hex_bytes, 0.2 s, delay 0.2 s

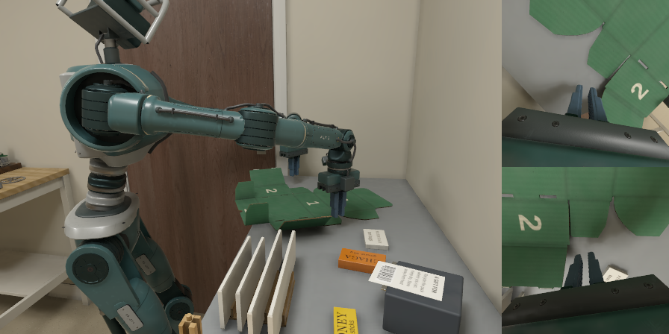R 232 381 879, -1 100 -1, 90 1 43, 12. L 159 378 1289, 0 100 0, -82 0 -57, 12. Base. Camera 434, -1 26 97, 100 4 0

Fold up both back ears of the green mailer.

800800800800800800E478277FB7FF8007FFABDE33800800800
